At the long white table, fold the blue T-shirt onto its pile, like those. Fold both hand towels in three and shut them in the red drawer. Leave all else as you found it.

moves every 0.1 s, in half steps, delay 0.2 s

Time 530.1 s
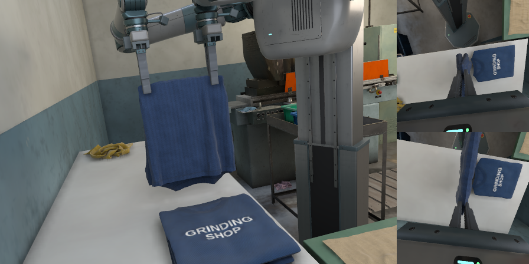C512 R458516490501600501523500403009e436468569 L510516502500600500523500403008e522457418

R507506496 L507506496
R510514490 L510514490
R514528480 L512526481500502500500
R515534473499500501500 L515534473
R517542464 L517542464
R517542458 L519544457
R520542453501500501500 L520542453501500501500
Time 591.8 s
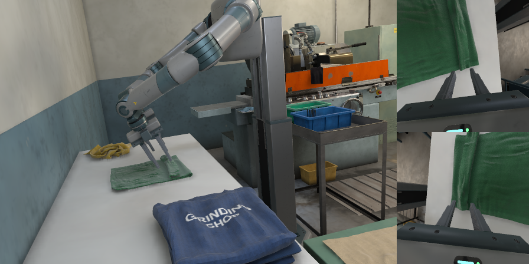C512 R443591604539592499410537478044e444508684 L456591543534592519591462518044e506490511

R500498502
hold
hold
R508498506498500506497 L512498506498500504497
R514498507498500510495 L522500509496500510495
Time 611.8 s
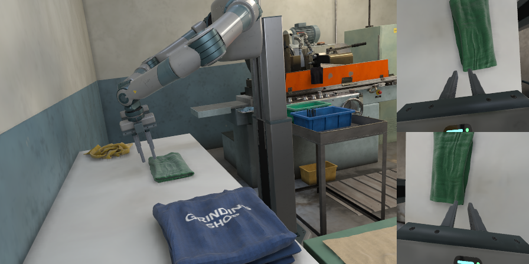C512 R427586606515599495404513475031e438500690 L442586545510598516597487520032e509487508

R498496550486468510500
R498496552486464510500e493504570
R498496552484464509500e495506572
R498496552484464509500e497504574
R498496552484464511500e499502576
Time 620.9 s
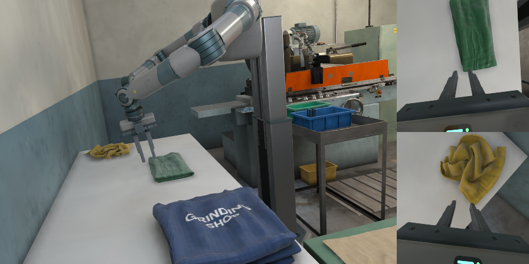C512 R393585696491599489434502575043e446488769 L442586545510598516597487520032e509487508

R480530511500542502500
R480532509502542502500
R480532509502542502500
R482534509502542500500
R482534507502540500500
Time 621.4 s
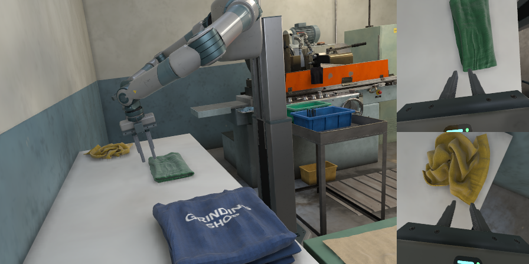C512 R388591699488599493461501592043e446494765 L442586545510598516597487520032e509487508

R482532507502536502500
R486526505500530502500
R490520504500524502500
R494512502
hold
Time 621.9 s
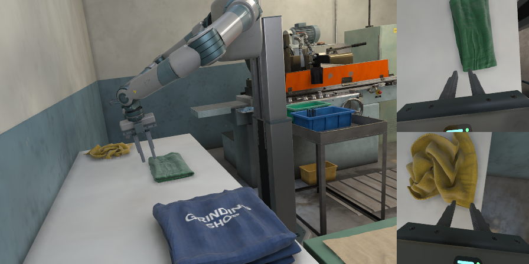C512 R385598700486599498486500599043e446498761 L442586545510598516597487520032e509487508

hold
hold
R502508504500502500500
R502520508502502500500
R502530510
R500532510
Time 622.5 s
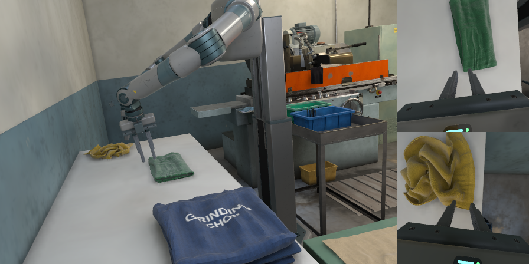C512 R384600700486599498491500600043e446499760 L442586545510598516597487520032e509487508

R500524508
hold
hold
hold
hold
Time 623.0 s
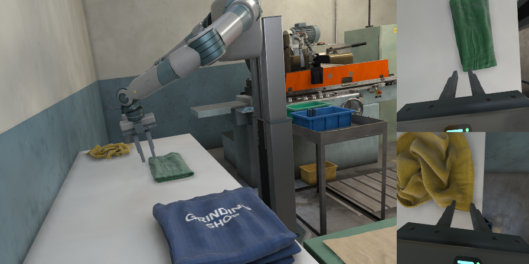C512 R384606702486599499492500600043e446502758 L442586545510598516597487520032e509487508

R502502500
R502508500
R502516500
R502520500
R502518500
R502514500
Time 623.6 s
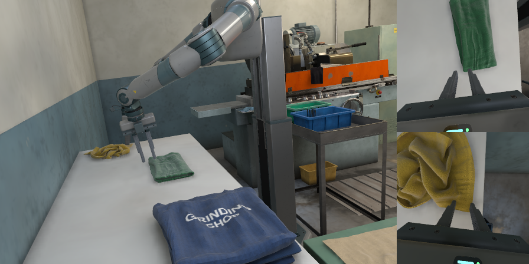C512 R384607702486599499492500600043e446502757 L442586545510598516597487520032e509487508

R502510500
R502508502
R502506502
hold
hold
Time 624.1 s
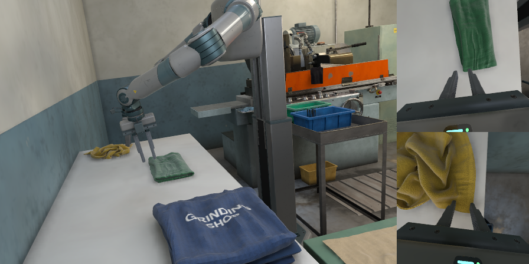C512 R384610701486599499491500600043e447504756 L442586545510598516597487520032e509487508

R502504500
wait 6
R502502500500502500490
R504504500500502500490
R504504498500500500490
hold
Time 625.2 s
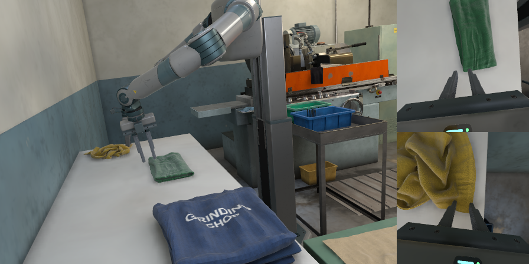C512 R383610701486599499492500600033e446504756 L442586545510598516597487520032e509487508

R504504498500500500490
R504504496500500500490
R504504498500500500493
R504504496
R504504498500500500495
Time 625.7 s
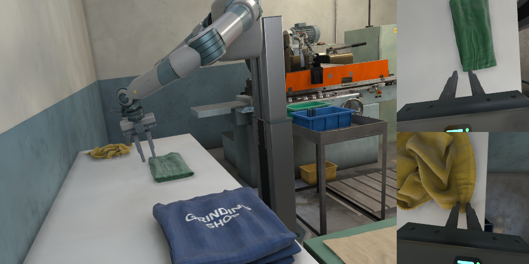C512 R384610701486599499492500600012e446504755 L442586545510598516597487520032e509487508

R504504496
R504504496
R504504496
R504504496
hold
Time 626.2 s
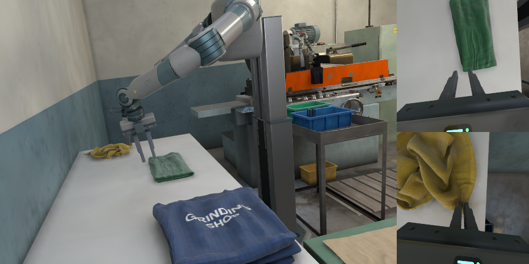C512 R384610700486599499492500600007e446504755 L442586545510598516597487520032e509487508

hold
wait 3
R514496501
R524486505
R538474511
R551464514
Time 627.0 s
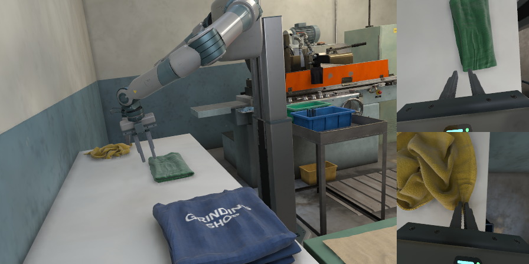C512 R384609700486599499492500600006e447504756 L442586545510598516597487520032e509487508

R561464514
R571470513
R576480509
R578486509
R582490507
